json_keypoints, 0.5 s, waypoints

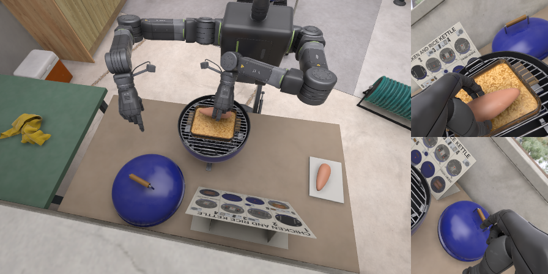R 491 -394 303, 0 0 -100, 94 34 0, 57, tips 15 -2 124, 15 96 126, 7 44 74, -10 40 66, -22 39 59. L 361 -111 237, -1 -13 -99, -100 -3 1, 44, tips 15 -17 124, 24 -75 125, 6 -77 125, -10 -43 56, -22 -41 51. Base. Camera 858 -40 973, -44 -12 -89, -20 98 -3
{"right": {"points": [491.2, -394.2, 422.6, 454.7, -407.1, 302.6, 527.3, -380.9, 302.6], "thumb": [14.8, -2.4, 124.5], "index": [15.0, 95.7, 125.9], "middle": [6.6, 43.9, 73.9], "ring": [-9.6, 40.0, 65.8], "little": [-21.5, 39.4, 59.4]}, "left": {"points": [362.6, -95.5, 356.4, 329.5, -111.8, 237.8, 393.4, -109.7, 236.9], "thumb": [14.5, -16.7, 124.4], "index": [24.0, -74.5, 125.4], "middle": [6.4, -76.6, 125.4], "ring": [-10.4, -42.8, 55.9], "little": [-21.9, -41.5, 50.9]}, "base": [0.0, 0.0, 0.000]}

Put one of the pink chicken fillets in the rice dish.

{"right": {"points": [491.1, -394.1, 422.6, 454.7, -407.1, 302.6, 527.3, -380.9, 302.6], "thumb": [14.7, -1.5, 124.5], "index": [15.0, 95.1, 125.8], "middle": [6.6, 43.7, 73.4], "ring": [-9.7, 39.9, 65.6], "little": [-21.3, 39.3, 59.0]}, "left": {"points": [379.5, -95.5, 351.1, 339.9, -111.6, 236.3, 388.8, -110.3, 229.8], "thumb": [15.3, -28.7, 122.5], "index": [23.0, -69.7, 125.0], "middle": [6.3, -69.7, 123.5], "ring": [-10.6, -43.1, 55.7], "little": [-21.4, -41.4, 50.9]}, "base": [0.0, 0.1, 0.000]}
